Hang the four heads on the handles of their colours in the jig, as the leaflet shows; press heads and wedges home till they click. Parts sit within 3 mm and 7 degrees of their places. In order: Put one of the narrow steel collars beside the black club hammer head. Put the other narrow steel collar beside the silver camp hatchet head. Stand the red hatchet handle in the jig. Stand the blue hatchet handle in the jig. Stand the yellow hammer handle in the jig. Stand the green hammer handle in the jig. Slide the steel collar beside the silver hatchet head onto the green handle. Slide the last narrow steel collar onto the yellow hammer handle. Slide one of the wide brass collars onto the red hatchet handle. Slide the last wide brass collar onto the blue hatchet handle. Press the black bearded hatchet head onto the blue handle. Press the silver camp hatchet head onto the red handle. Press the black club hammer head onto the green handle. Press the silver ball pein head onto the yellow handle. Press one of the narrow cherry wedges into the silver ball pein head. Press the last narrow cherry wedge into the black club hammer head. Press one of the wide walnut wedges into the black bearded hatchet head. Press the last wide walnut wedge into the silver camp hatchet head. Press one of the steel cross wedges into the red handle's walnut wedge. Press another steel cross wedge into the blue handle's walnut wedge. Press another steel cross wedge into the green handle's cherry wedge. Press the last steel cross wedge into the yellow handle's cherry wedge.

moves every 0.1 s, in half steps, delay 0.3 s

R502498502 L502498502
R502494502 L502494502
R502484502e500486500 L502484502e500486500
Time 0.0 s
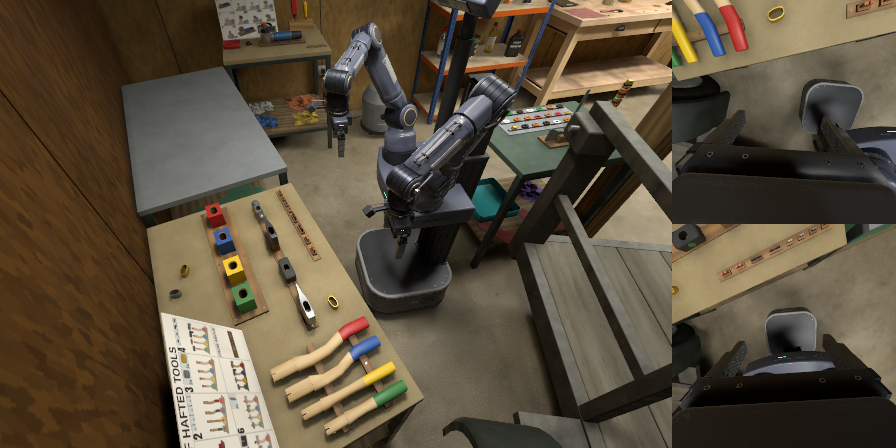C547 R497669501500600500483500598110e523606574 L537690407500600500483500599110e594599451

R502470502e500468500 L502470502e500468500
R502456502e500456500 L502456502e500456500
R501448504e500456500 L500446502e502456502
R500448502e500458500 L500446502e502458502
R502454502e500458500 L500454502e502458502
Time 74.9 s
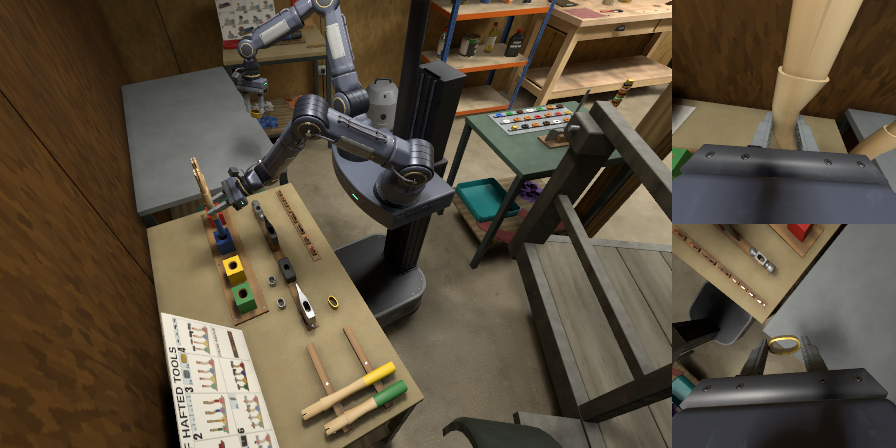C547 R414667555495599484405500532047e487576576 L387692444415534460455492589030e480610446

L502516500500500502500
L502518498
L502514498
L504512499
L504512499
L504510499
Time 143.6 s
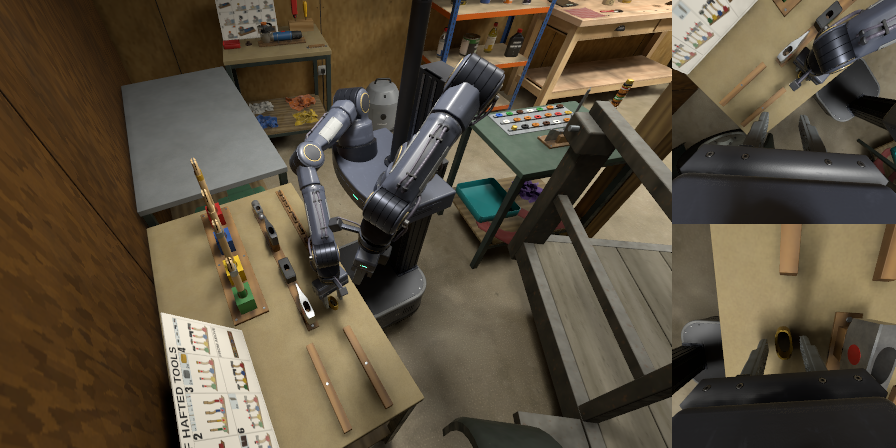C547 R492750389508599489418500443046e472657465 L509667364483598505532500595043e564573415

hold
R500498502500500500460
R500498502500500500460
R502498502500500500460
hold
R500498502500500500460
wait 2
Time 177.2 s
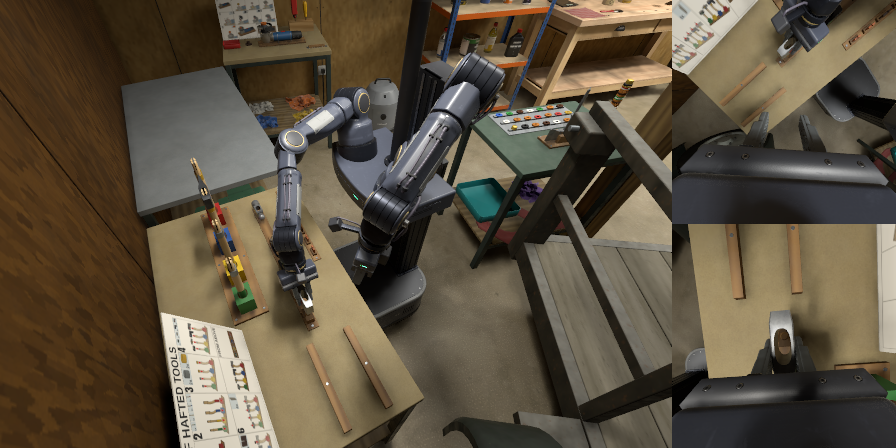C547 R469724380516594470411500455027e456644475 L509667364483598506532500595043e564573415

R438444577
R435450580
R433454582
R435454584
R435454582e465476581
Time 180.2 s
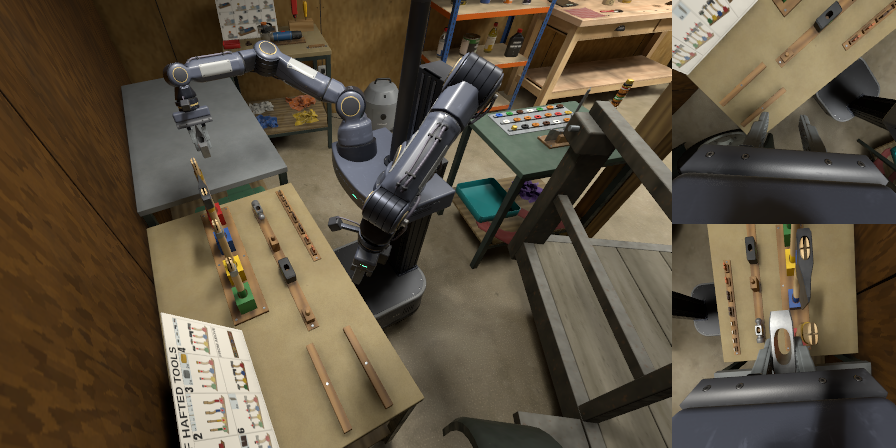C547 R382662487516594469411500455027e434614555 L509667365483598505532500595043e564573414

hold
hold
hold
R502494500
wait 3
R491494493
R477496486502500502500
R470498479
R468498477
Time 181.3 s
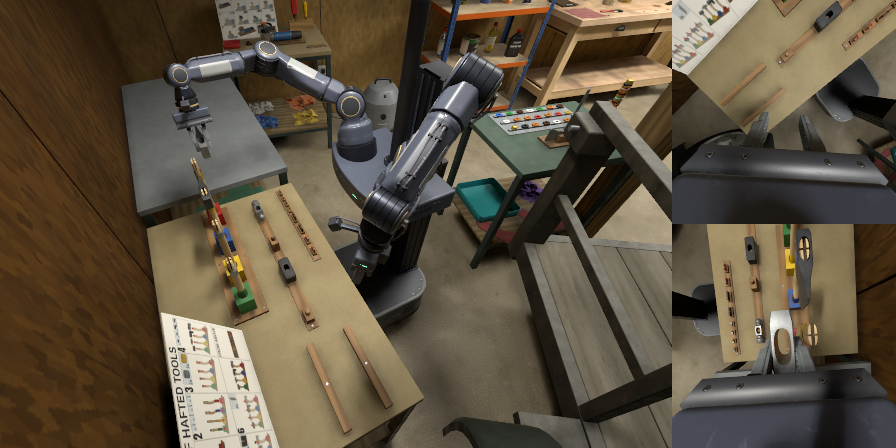C547 R382662487516594469411500455027e434614555 L509667364483598505532500595043e564573414

R470500481500500502500
R475504486
R486508492502500502500
R498510498
R502508502
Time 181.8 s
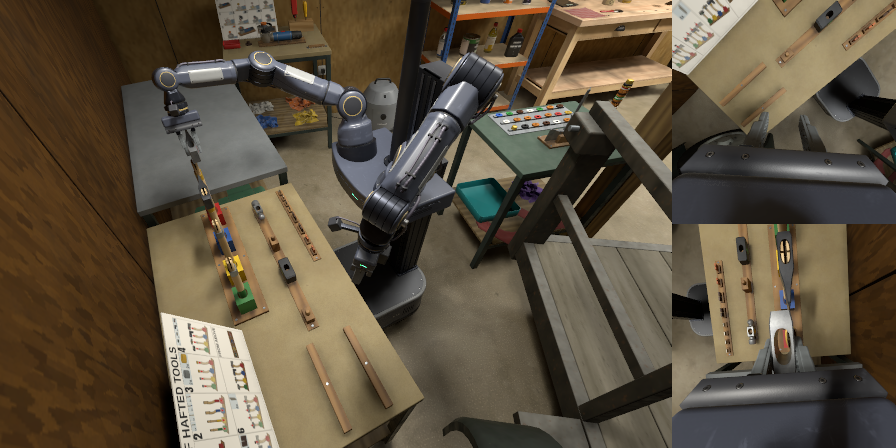C547 R373664481515594470411500455027e430620540 L509667364483598505532500595043e564573415

R503506504
R502506502
R502506502
hold
hold
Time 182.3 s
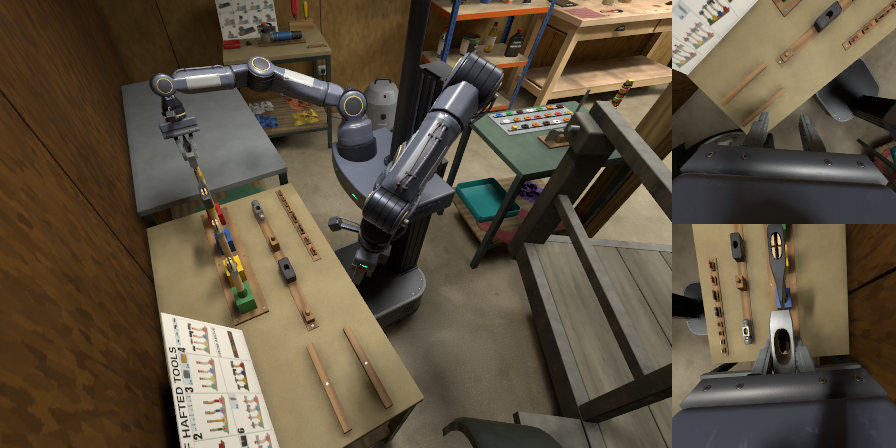C547 R372667480515594471411500455027e429621539 L509667365483598505532500595043e564573415

hold
R503494504
R503498504
R503504504
R503506504
R503506504e497516505
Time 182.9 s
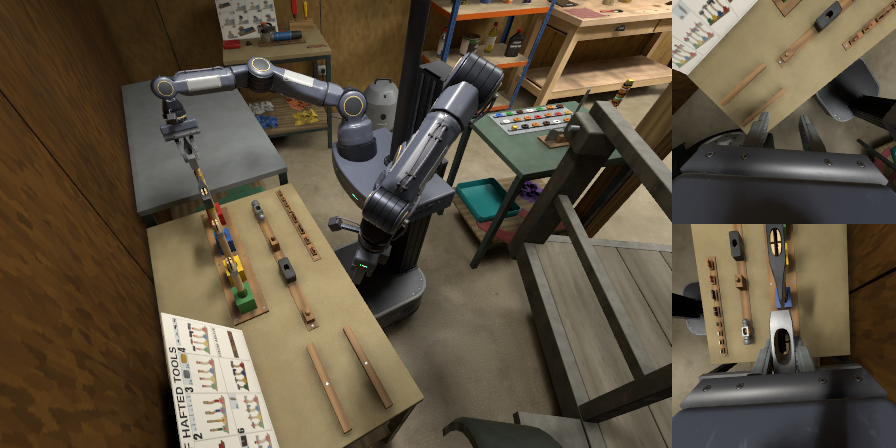C547 R372669480515594471411500455027e429622540 L509667364483598505532500595043e564573415

R503504504498500500500e495514505
R503504504e496508503
R501504504e500504498
R503506504e500504500
R503506504e498504498
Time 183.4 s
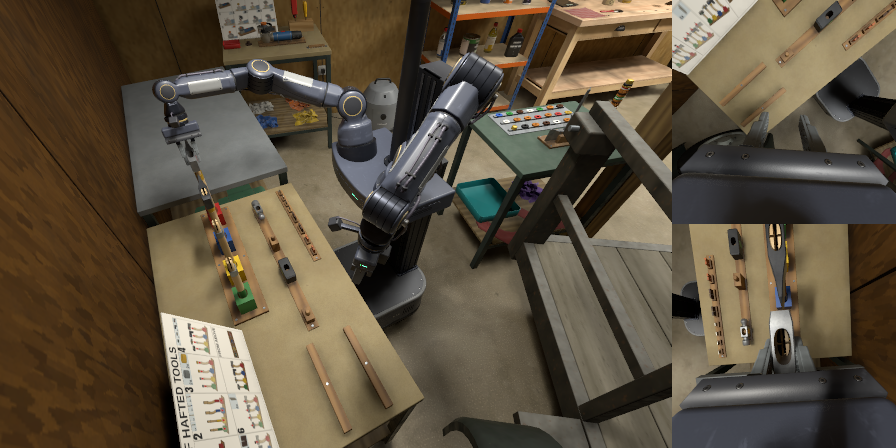C547 R372672481515594470411500455027e428624542 L509667364483598505532500595043e564573415

R503504504e498504498
R501504504e497506496
R503504504e498506498
R503504504e500504500
R503506504e498504498
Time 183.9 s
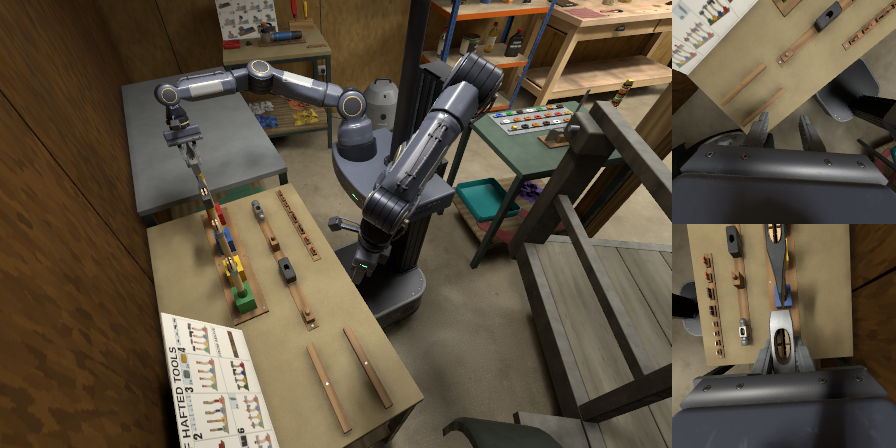C547 R372675481515594470411500455027e428626543 L509667364483598505532500595043e564573415

R500506502e499504496
R502506502e500506498
R503504504e500506500
R501504504500500500500e500504498
R501510504e500506498
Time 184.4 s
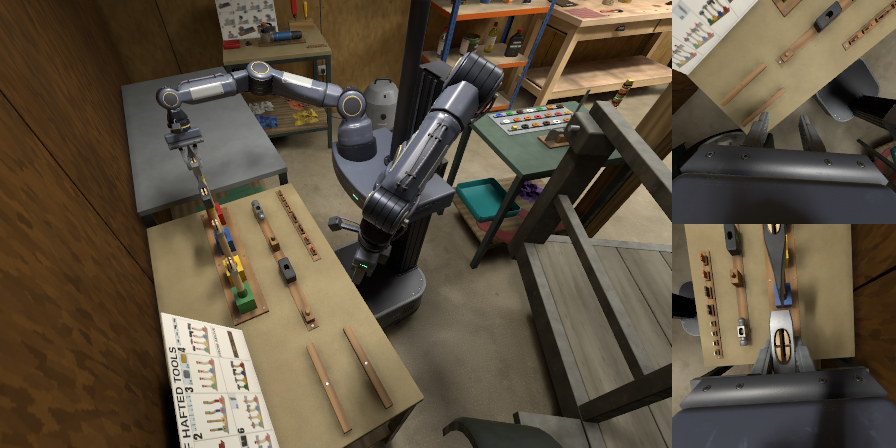C547 R372678481515594470411500455027e428627544 L509667365483598505532500595043e564573414

R502514502e500508500
R502520502e500510502
R501524504
R501528504
R500532502
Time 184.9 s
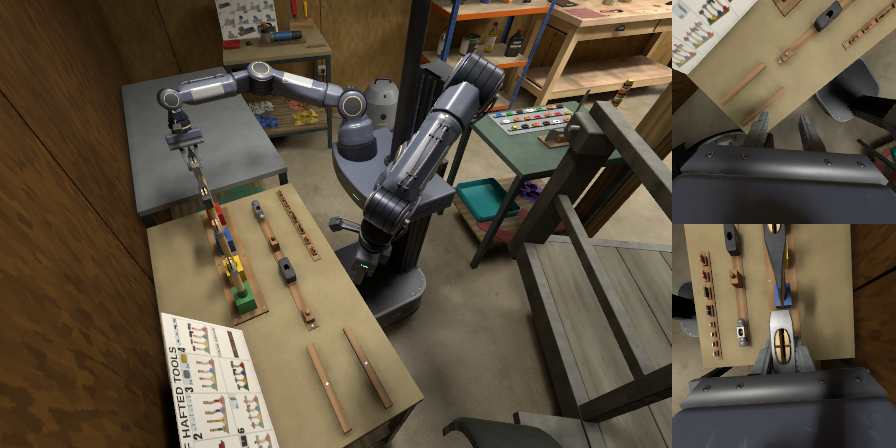C547 R372679481515594469411499455027e428627544 L509667364483598505532500595043e564573414

R500538502
R501496504
hold
R500496502
hold
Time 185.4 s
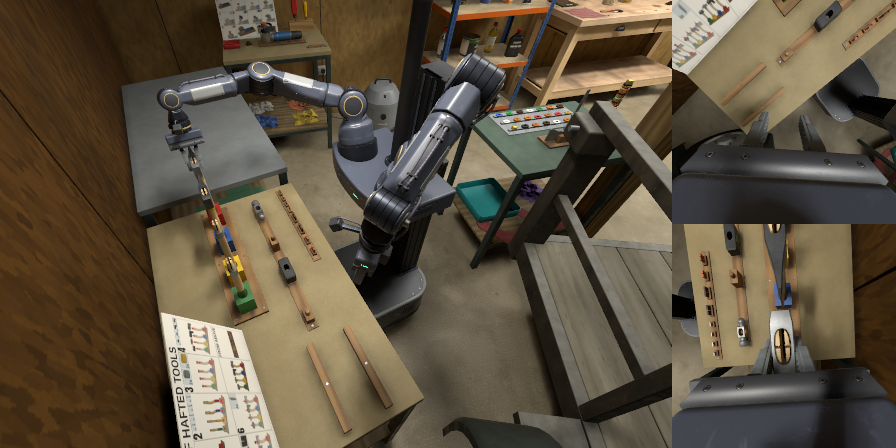C547 R372679481515594469411500455027e428627543 L509667364483598505532500595043e564573414

hold
hold
R502494502 L502500502
hold
hold
hold
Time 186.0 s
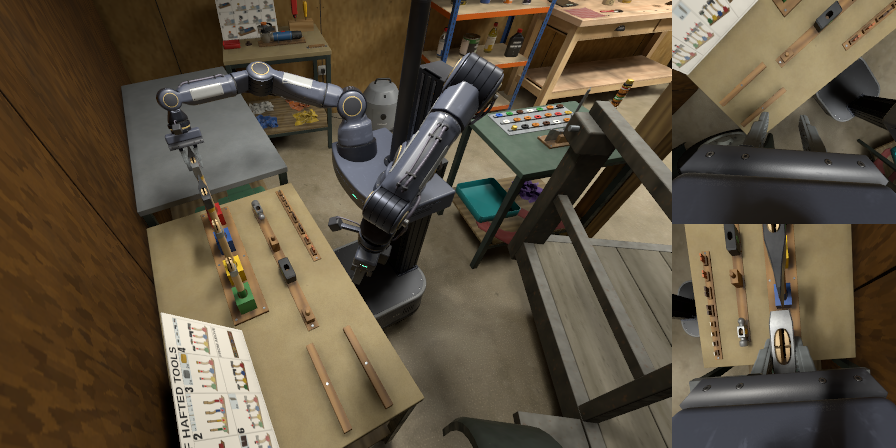C547 R372679481515594470411500455027e428627543 L509667364483598505532500595043e564573415

hold
R502498502500500500522
hold
hold
hold
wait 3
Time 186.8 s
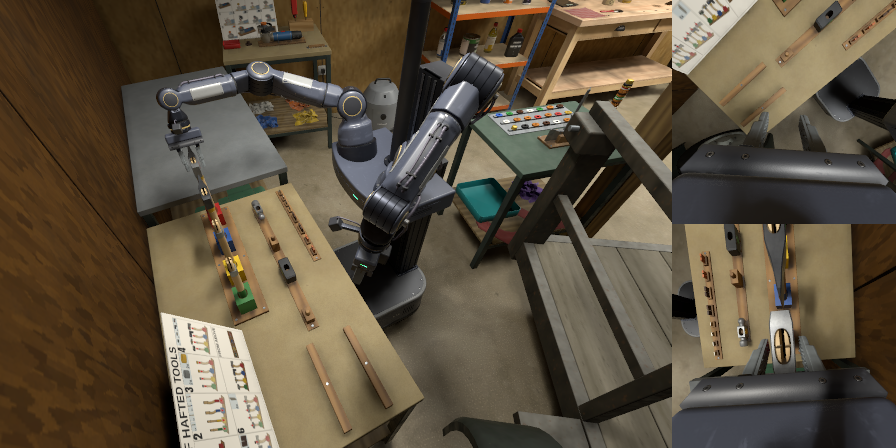C547 R372678481515594469411500455049e428627543 L509667365483598505532500595043e564573414

hold
R502482502 L492508512500504500517
R503462504 L481522521498508498500
R505440505 L467536532498512498500
R511430514500504500500 L456546542497516496500
R525438542502514502500 L450556549497520496500
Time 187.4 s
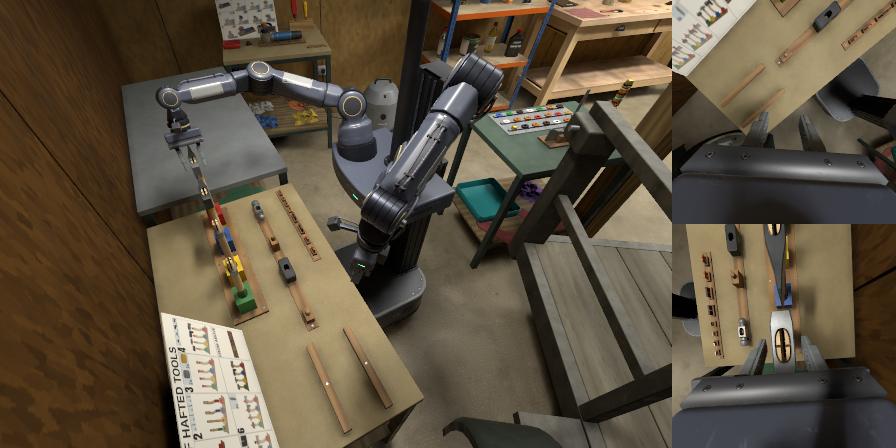C547 R372675482515594469411500455049e428625543 L507669367484599505534500594044e563573414

R541458574504522501500 L445562556497522496500
R552482593506528501500e542450617 L443562560495524497500
R555498598506530499500 L441564559495524497500
R555506598506528499500 L441564557495522497500
R558506600506530499500 L441564557497522496500
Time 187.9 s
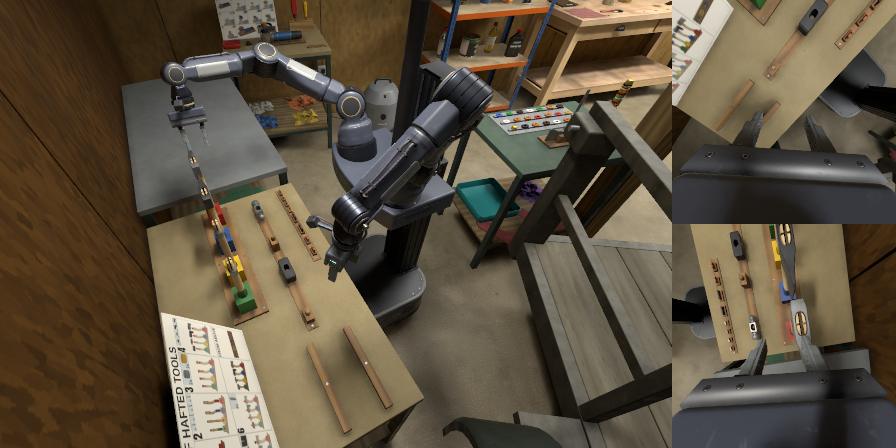C547 R379662495510595471405500469049e436613560 L493684380489599505551501586060e555578404

R558506600506530499500 L441562557497522496500
R558506600508530499500e580452563 L442564554495522497500
R557506598508530499500e584454551 L442564554496522499500
R557506598506530499500 L440564555498522498500
R557506598506528501500 L442564554497522496500
